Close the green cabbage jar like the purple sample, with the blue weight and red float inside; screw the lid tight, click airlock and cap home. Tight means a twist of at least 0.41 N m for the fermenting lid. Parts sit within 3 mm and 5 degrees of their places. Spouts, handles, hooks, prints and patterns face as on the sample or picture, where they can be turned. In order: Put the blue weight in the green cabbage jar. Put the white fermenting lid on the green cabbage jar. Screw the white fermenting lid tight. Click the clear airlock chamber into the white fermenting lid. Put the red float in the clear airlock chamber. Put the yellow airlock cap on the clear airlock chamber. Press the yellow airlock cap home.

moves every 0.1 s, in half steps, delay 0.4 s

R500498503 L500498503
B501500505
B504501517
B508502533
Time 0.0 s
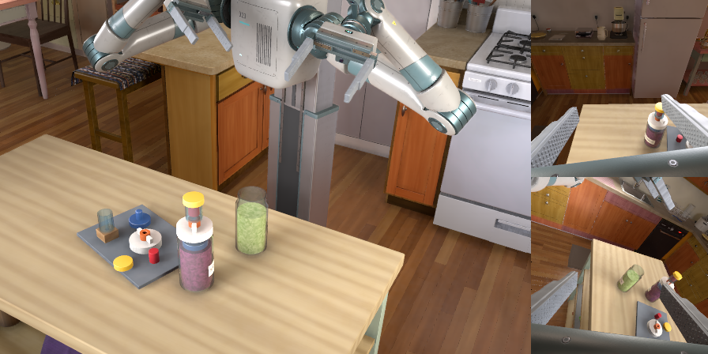C530 R468623631552548429438465430128e375651692 L529613530453539421412486546128e621646582

L501498501 B511503549
B513504561
B515504568
B516504571
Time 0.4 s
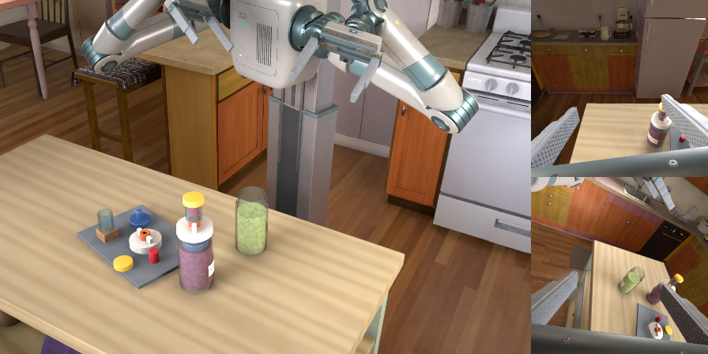C530 R472623626556548433442465426128e375651684 L540613529458539418409486540128e626646585

B515504570
B514504564
B512504553
B509503539
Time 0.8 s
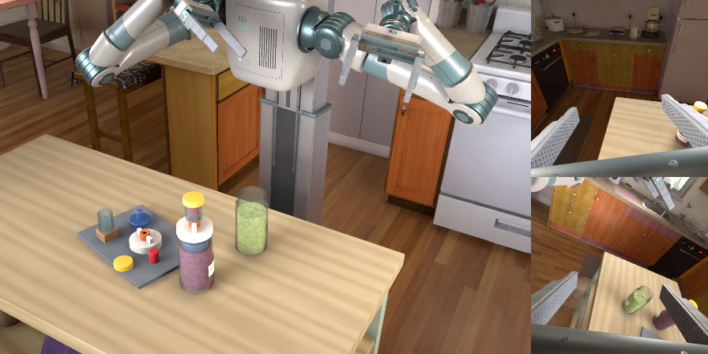C530 R485623614567549444456465417128e380651652 L568613530473539412404485524128e645646603

B505502523
hold
R496498507
hold
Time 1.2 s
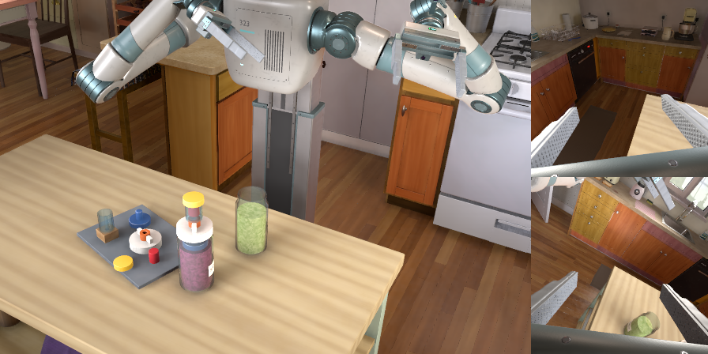C530 R499623604575549456471465411128e389650626 L596613536487539409401485507128e659646619

hold
hold
R482516490503506500460 L482518501500508500490
R459534482506512503460 L459538504501516499500
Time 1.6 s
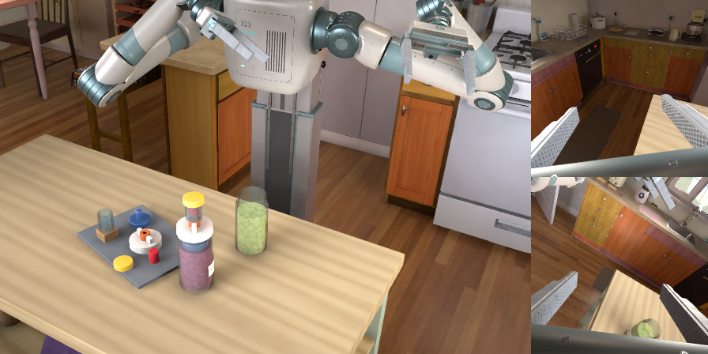C530 R499623605576548456471465411128e390651624 L596612537488539409401486507128e660645621

R429560469508520503460 L431566501501526496500
R408578459511526503460 L411586496501532496500
R395592452513532501500 L400598484501538496500
R390596449516534501500 L395602474501542496500
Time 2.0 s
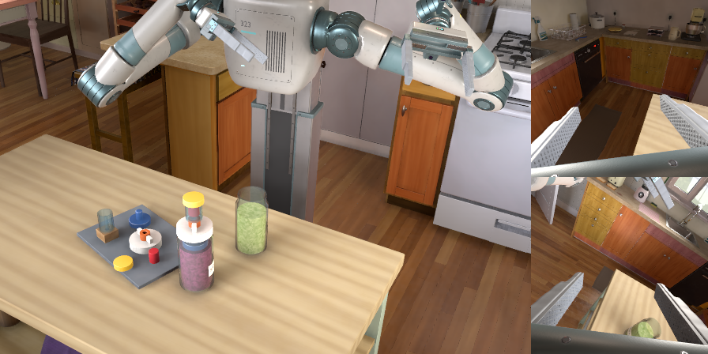C530 R496626603574550454468466411088e388652625 L593616537484540410402486511118e660647622

R387594446516534501500 L395600460500542494500
R387592443516534501500 L397596450500542494500
R386590442516536501500 L400592442500542494500
R384590440514536500500 L403588439500542494500
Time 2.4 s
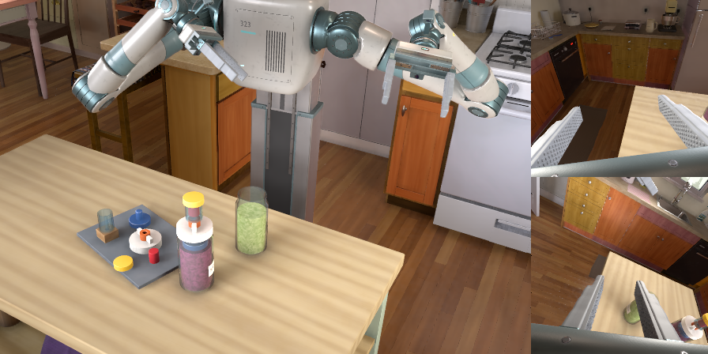C530 R481640595566554447455472415048e380663638 L578631534468541415405488530118e658654624

R383592442516536499500 L407588449500540494500
R386594445514534497500 L410588466500538494500
R387598449514534497500 L411594493499538496500
R388600453514534497500 L412596517499538496500
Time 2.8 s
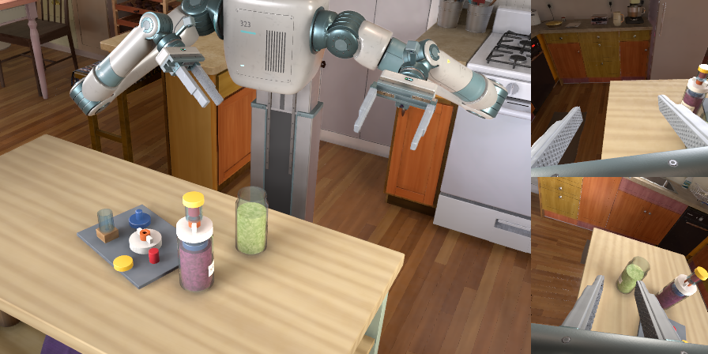C530 R466652587557558441442478422048e373672654 L565644526453542422412491547118e659652622

R391604456514536497500 L415600542499538496500
R393608460514536494500 L418602559499540496500e496460473
R397612462513536493500 L419604575499542496500e489500477
R400614462513534493500 L419602583497542494500
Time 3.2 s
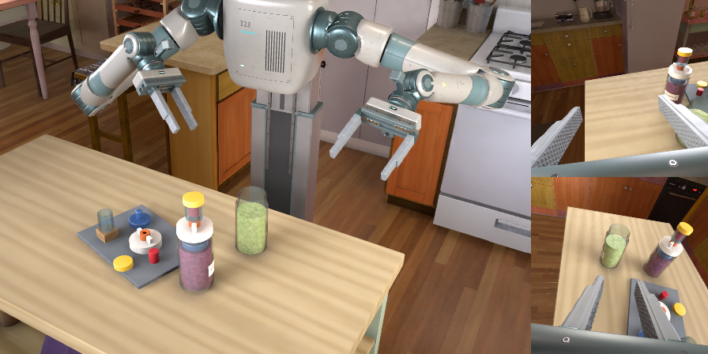C530 R449667578547562437428485432048e370678667 L550658522440544433424493564118e659642617

R407614460513534493500 L416600583497542494500e477556477
R417610459510532493500 L412596576497542494500e469558466
R441586466508526494500 L424578556499534496500e468534456
R463558474504518496500 L438556537499526496500e472508452
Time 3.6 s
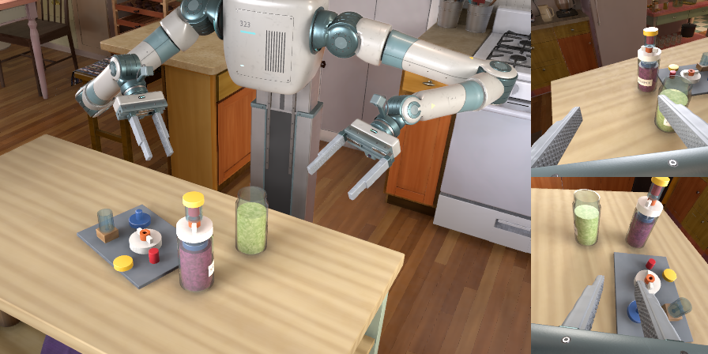C530 R433684572538565434417493445048e369684678 L538674531428545447439496579118e658640613

R482534484 L452540523500518497500e476484450
R492522489501508499500 L462532515500514497500e477476452
R496518490 L466528514499514499500e476474453
R497516492501506499500 L467526513499512499500e475476455
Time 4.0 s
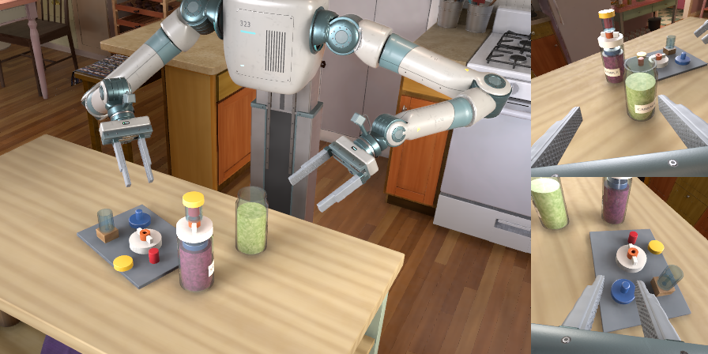C530 R422699565530567433409499458048e372689682 L525688541420546461456498590118e653646608

R497514492 L467526510499512499500e473474453
L466524506500512497500e469472449
L465522504500512497500e466470446
L467520501500512497500e463468446
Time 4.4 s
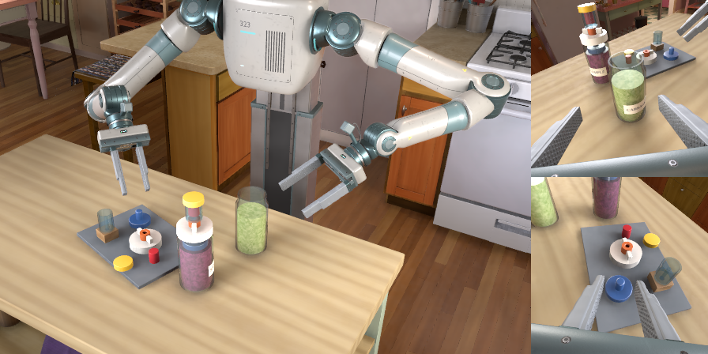C530 R421702563528568432408500461048e374691682 L519692542418546467462499593118e650642601

L476514501e473472459
hold
hold
hold
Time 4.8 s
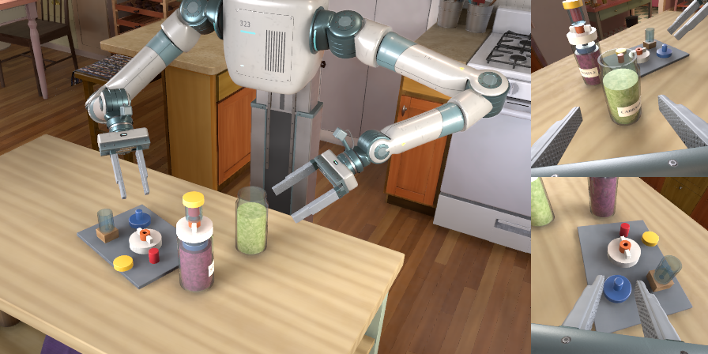C530 R421703563528568432408500462048e374692681 L514696543416547472468500595118e646638594

hold
hold
hold
hold
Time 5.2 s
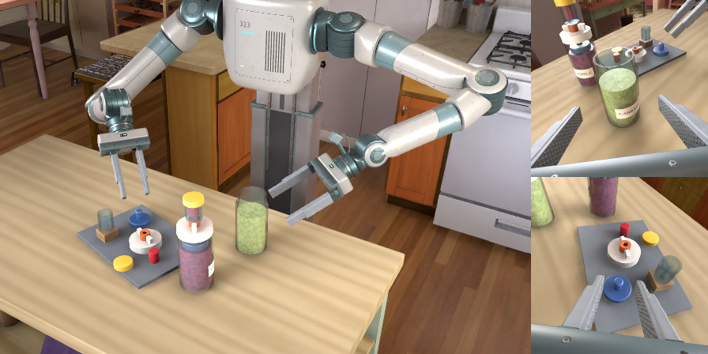C530 R421703563528568432408500462048e374692681 L513697542416547473469500595118e644636591

R499496504 L499498504
L497498506
hold
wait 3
R504512490 L476512496
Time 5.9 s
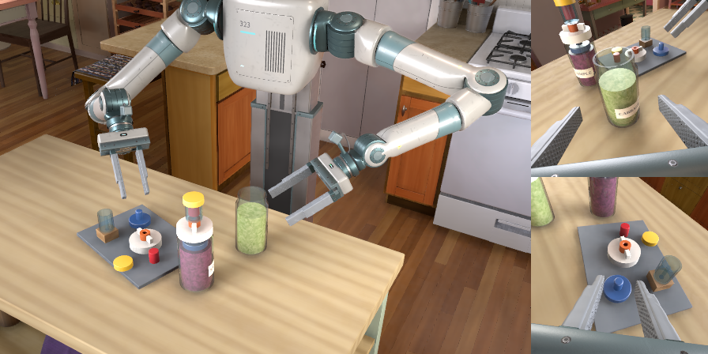C530 R421703563528568432408500462048e374692682 L513697543416547473469500595118e644636591

R511524477 L451526487e458530460
R514532469501500499500 L425540479e435546443
R514534466 L414546473e425546436
R511530469 L419542476e429548446
R513526476 L432536480e438546457
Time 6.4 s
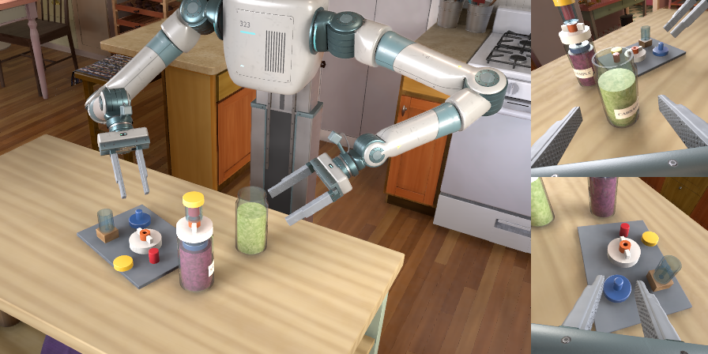C530 R421704562528568432408500462048e375692681 L510698542416547473469500595118e642638589

R509516486 L446528486
L455524489
L467516493
hold
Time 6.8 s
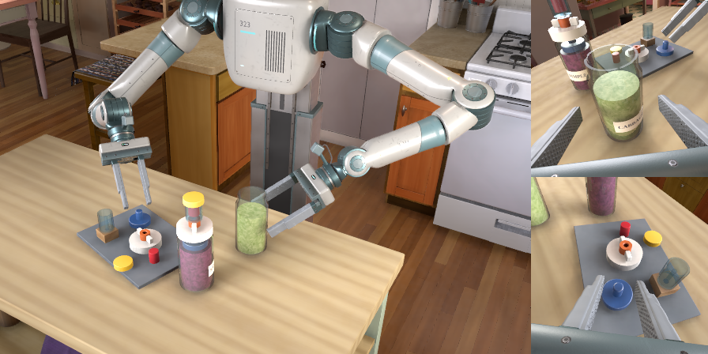C530 R423709557528568433408501462048e379694677 L499705538416547473470500595118e631645581

hold
hold
hold
R501498501500500500460 L500498503499500501460
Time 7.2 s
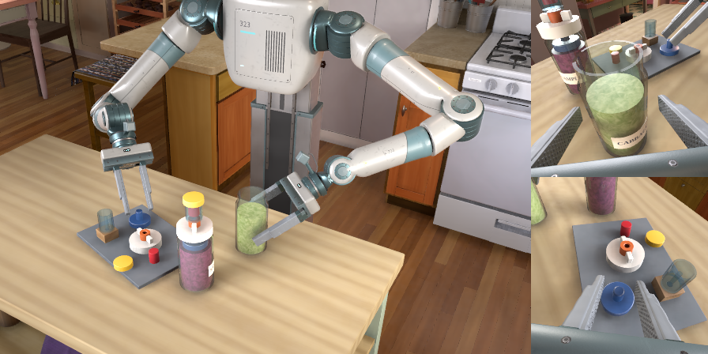C530 R424711555528568432408501462048e379695676 L492708536416547473469500595118e626649578

R500498500500500500460 L500498503500502500460
R500498500500500500460 L500498503500500500460
L500498503500500500460
R500498503 L500498503500500500490
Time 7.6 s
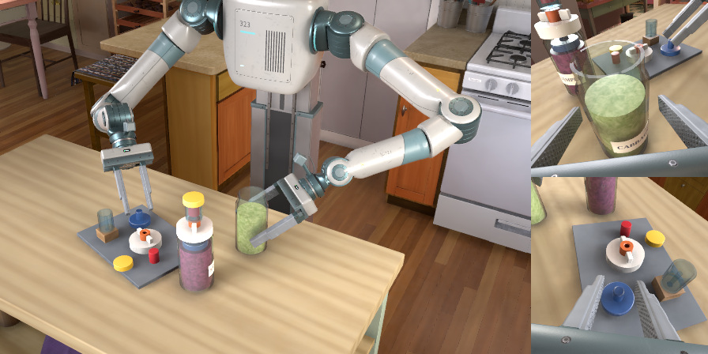C530 R424711555528568432408501462024e379695676 L492709536416547473469500595094e626650578

L500498503500500500490
L500498503500500500490
hold
hold
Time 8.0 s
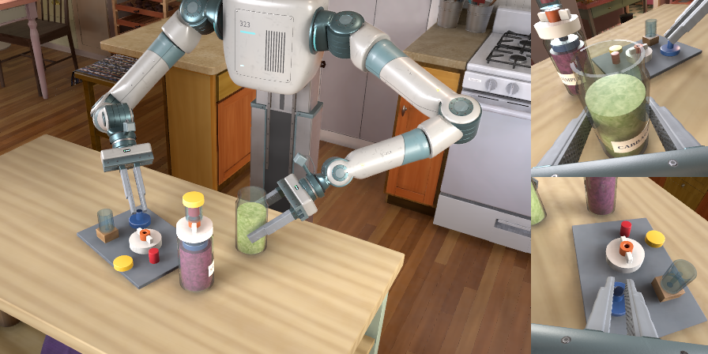C530 R424711555528568432408501462017e379695676 L492709536416547473470500595079e626649578

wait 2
R500474503 L500500503
R504448501 L500504503
R518418496499498501500
R538400490500496500500
R564392485500494500500 L500504503
R582392480
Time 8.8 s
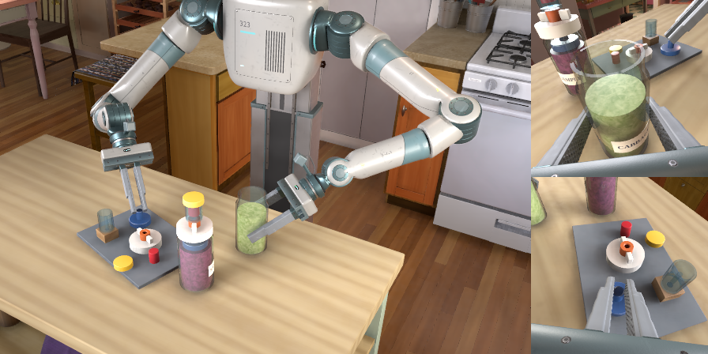C530 R424709555528568432408501462017e379694675 L492709536416547473470500595079e626649578

R598398476500494500500
R608406475
R616412472500494500500
R620418471
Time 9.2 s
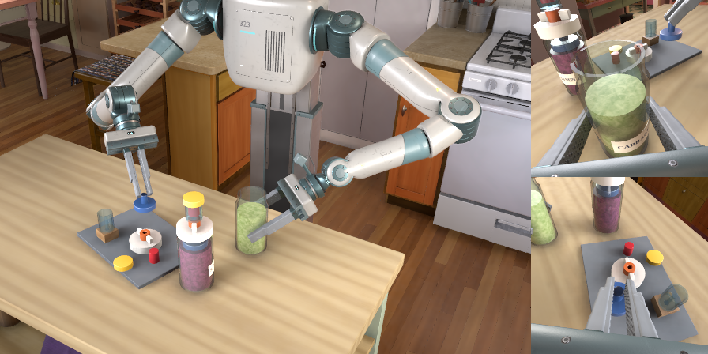C530 R434691553530568433408500460017e380689665 L492709536416547473470500595079e626649578

R623426471500494500500
R627434469
R630442469499494499500
R634450468499494499500e595472408
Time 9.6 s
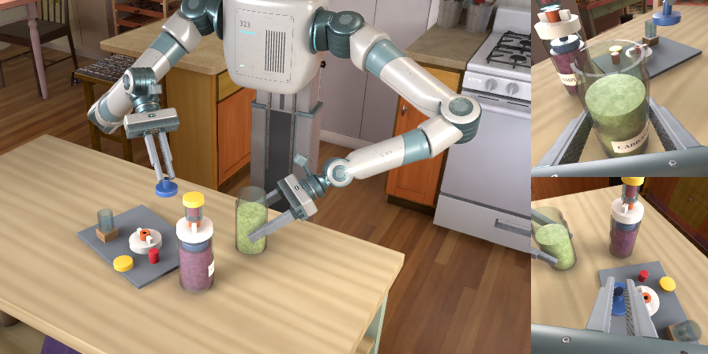C530 R451678548531568434410500457017e387684648 L492709536416547473470500595079e626650578

R636460466499494499500e601476417
R637470468
R632482468500496500500
R622492472500496500500
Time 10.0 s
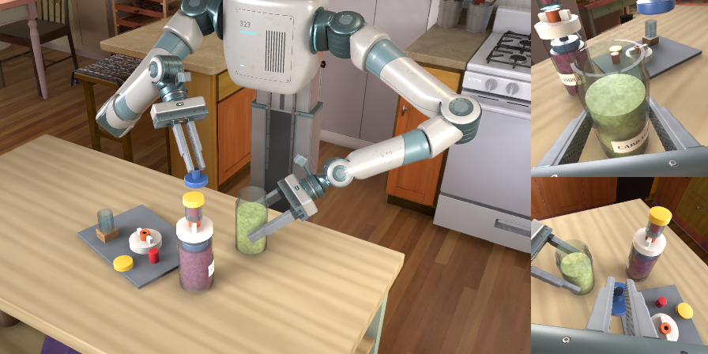C530 R469671543533568435411500455017e399679632 L492709536416547473470500595079e626650578

R593506478
R565514486499496499500
R535516493
hold
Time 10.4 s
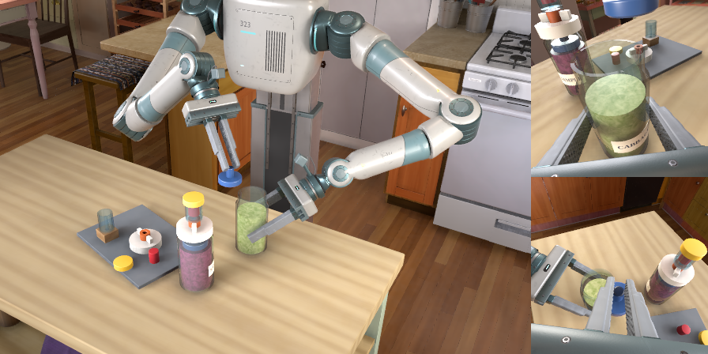C530 R489668537534569436412501453017e415675621 L492709536416546473470500595079e626650578

hold
hold
R500498503
hold
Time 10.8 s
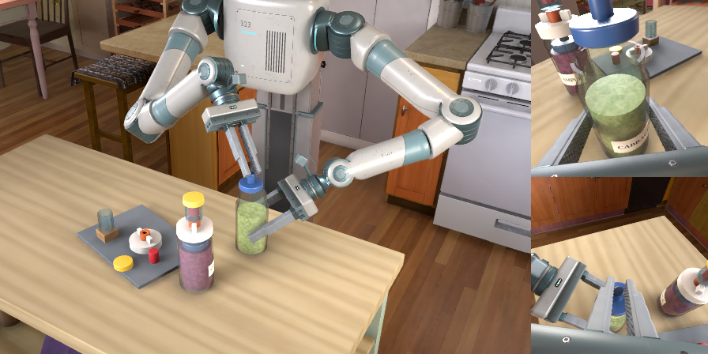C530 R498670535536568436412501452017e420676619 L492709536416546473470500595079e626650578

R500500503
R500512503
R499528501
R499548501
R497560503
R499562504
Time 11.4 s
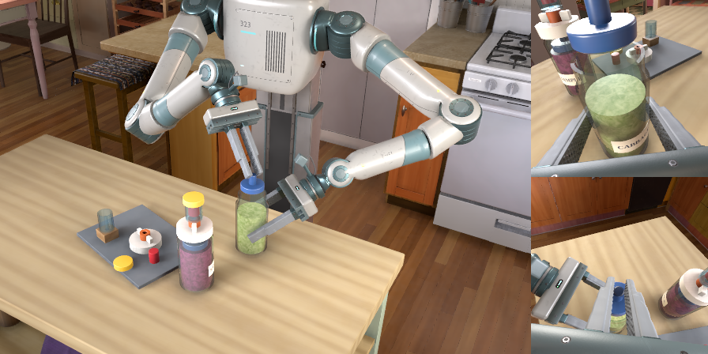C530 R498670535536568436413501452017e420676619 L492709536415546473470500595079e626650578

R497554503499500501500
R500544503
R500534503
R500522503
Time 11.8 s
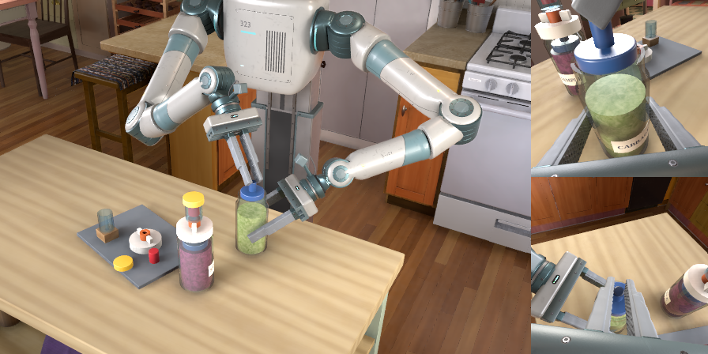C530 R498679535536568436413501452017e420681623 L492709536415546473470500595079e626650578

R497512503
hold
hold
hold
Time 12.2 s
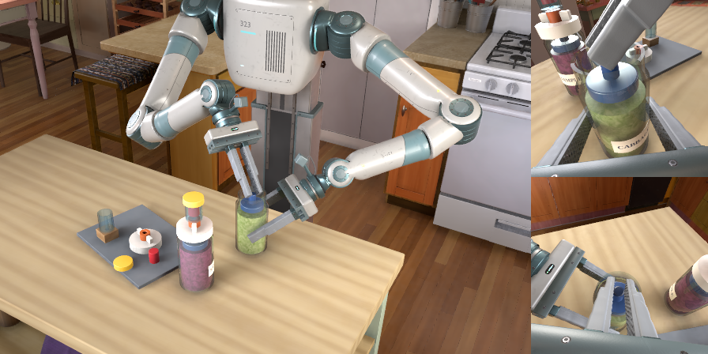C530 R498685535536568436413500451017e420684625 L492709536415546473470500595079e626650578

hold
R499500501500500500510 L500504503500500497507
R499500501500500500508
hold
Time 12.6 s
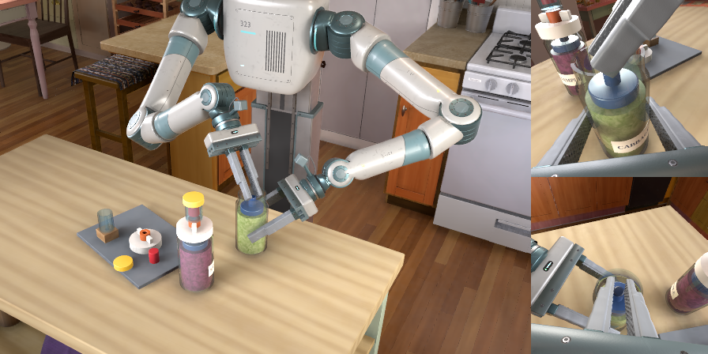C530 R498685535536568436413500452016e419685626 L492709536415546473470500595079e626650578

hold
R494488511
R487472527
R474454542501500501500
R465444555506498503500
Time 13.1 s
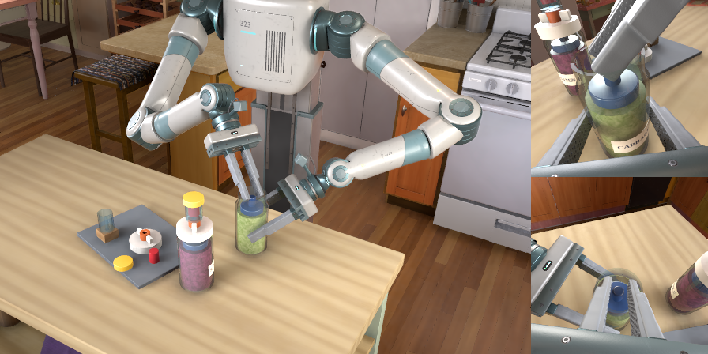C530 R498686535536568436413500452024e419685626 L492709536416546473470500595079e626650578

R450448552511498506500e467468490
R433464541518496510500e462462490
R411484521525494514500
R387506503531492520500
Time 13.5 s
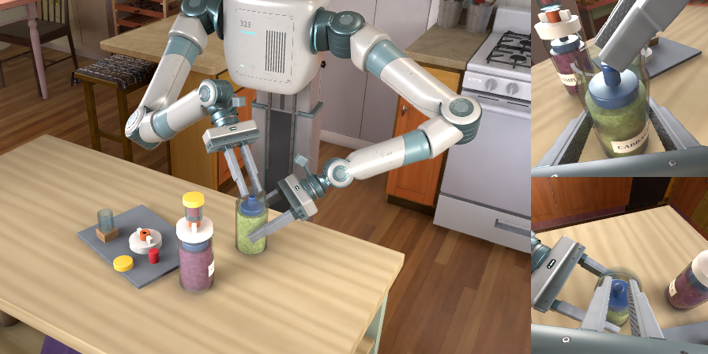C530 R496682539535568436412500452024e416683626 L492709536416546473470500595079e626650578

R367524488537490523500
R359540480540490526500
R354550476540490526540
R356558474541490527540
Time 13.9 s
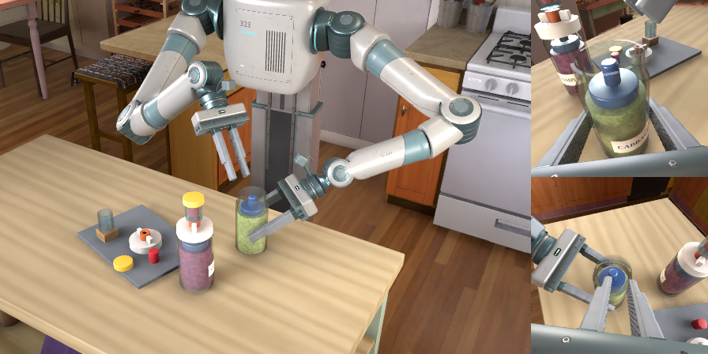C530 R483677544532577445414500449024e410677624 L492709536416546473470500595079e626650578

R359566474541490527540e466424483
R360572476540490528539e477424477
R364578477538490530500e494434475
R373586480537490528500
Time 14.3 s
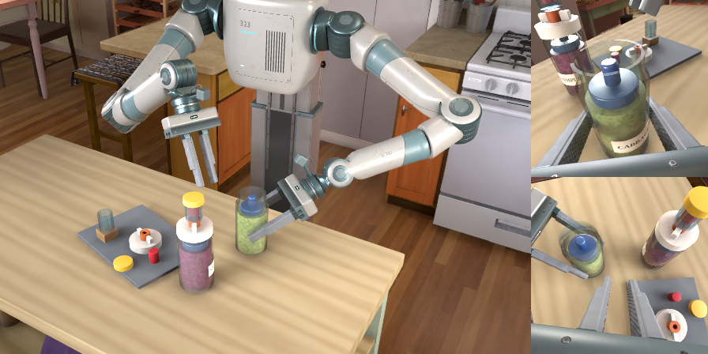C530 R464683541525589462416500445054e402666623 L492709536416547473470500595079e626650578

R395588486532492527500
R424582491528492523500
R453564498518494518500
R477538500
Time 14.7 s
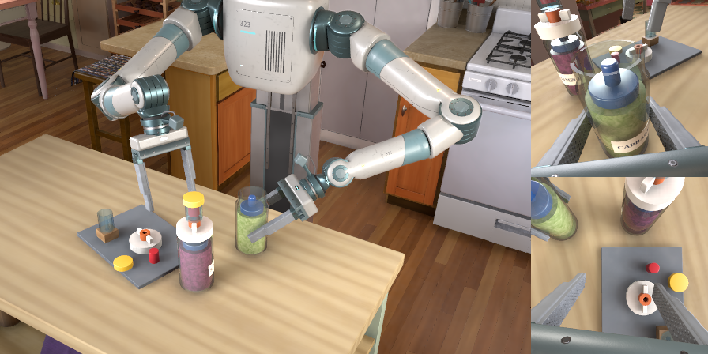C530 R443695537512598484420500440104e399656619 L492709536416547473470500595079e626650578

hold
hold
hold
R500500503500500500500
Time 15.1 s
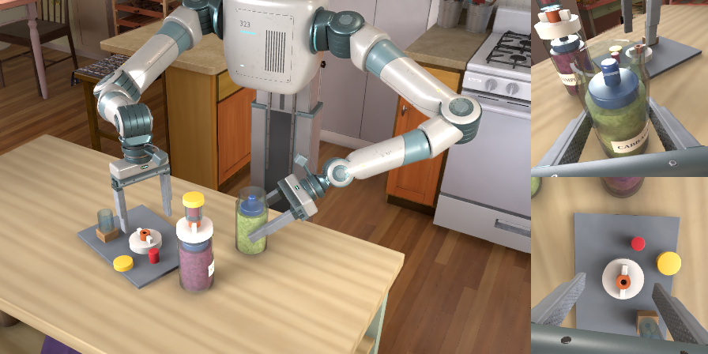C530 R431708535501600499422500437104e404654616 L492709536416547473470500595079e626650578

hold
hold
R499518501
R499536501
R499550501
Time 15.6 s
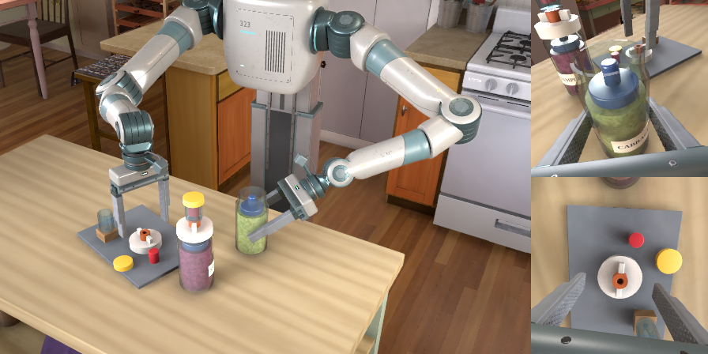C530 R431708535500600500422500437104e404654615 L492709536416547473470500595079e626649578

R499550501
R499546501500500500500
R499540501
hold
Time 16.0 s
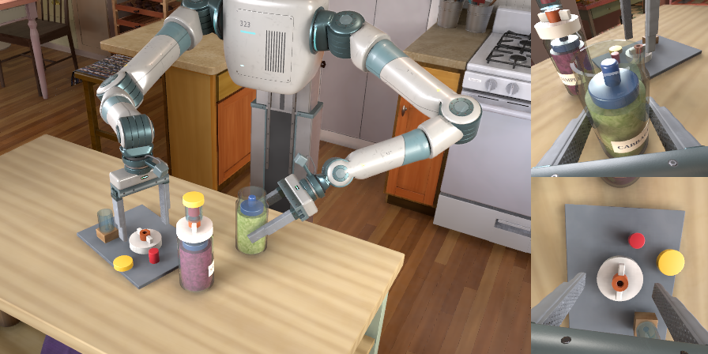C530 R431714535500600500422500437104e405655616 L492709536416547473470500595079e626649578

R500516503
R500504503
hold
hold
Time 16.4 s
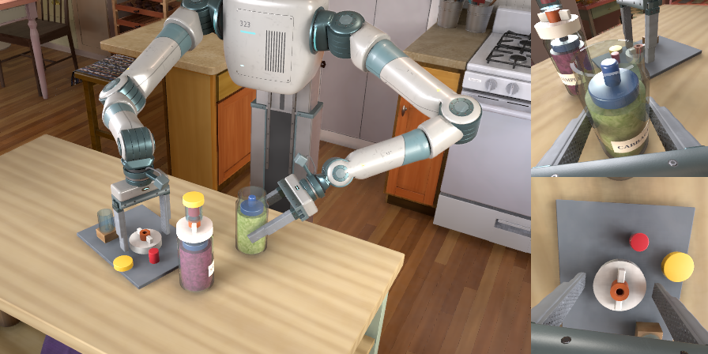C530 R431719535500600500422500437104e406658616 L492709536416547473470500595079e626649578

R499498501500500500460
R499498501500500500460
R499498501500500500460
R500498503500500500490
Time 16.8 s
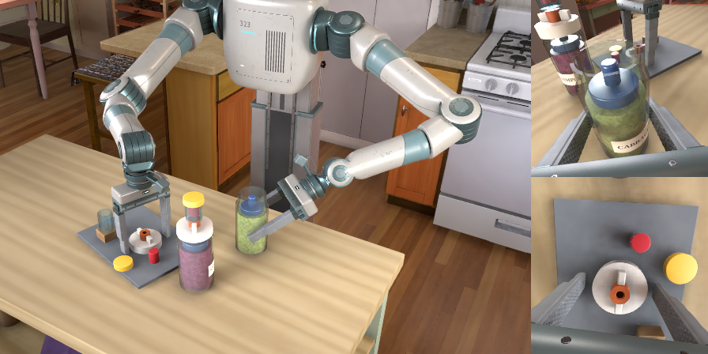C530 R431720535500600500423500437104e406658616 L492709536416547473470500595079e626649578

R499498504500500500490
R499498504500500500490
hold
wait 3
R501472501
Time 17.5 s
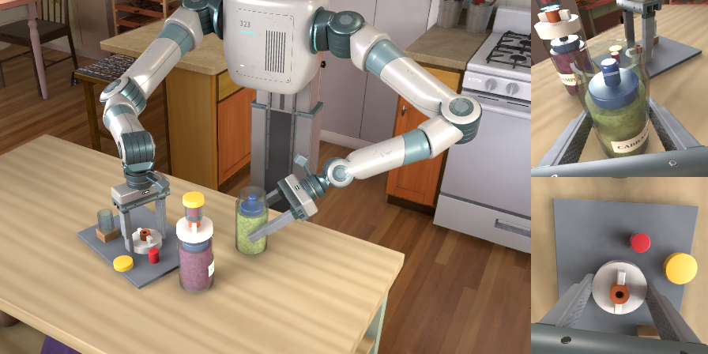C530 R431720535500600500423500437078e406658616 L492709536416547473470500595079e626649578

R506444500
R521410499
R540390497e520454475
R564380496500498500500e527436468
R582380495e537422460
R596384492500496500500e543406458
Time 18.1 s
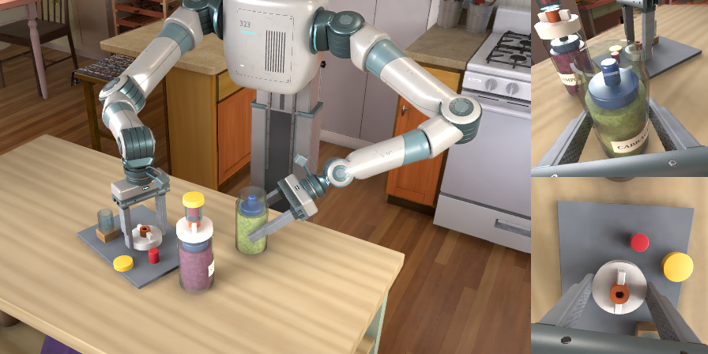C530 R432714535500600500422500437078e406656615 L492709536416547473470500595079e626649578

R605392492e551400458
R613400495501496499500e562406461
R619408497e569410465 L499504504
R629420505e574416469
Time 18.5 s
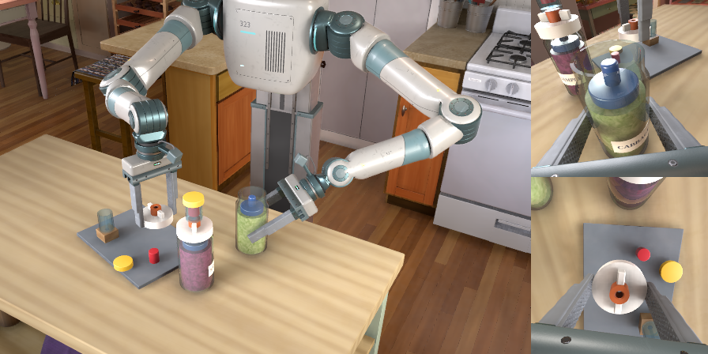C530 R443696533500600500423500436078e410645610 L492709536416547473470500595079e626650578

R634432510499498499500e582436469
R639450517499496499500e583448473
R641466523e585458478
R637484527e586470479
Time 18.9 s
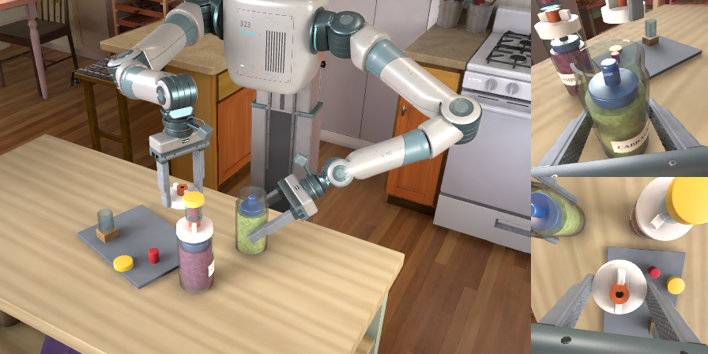C530 R461682532500600501424500435078e419631604 L492709536416547473470500595079e626650578

R629500527500498500500
R602516523
R571526517
R538522513
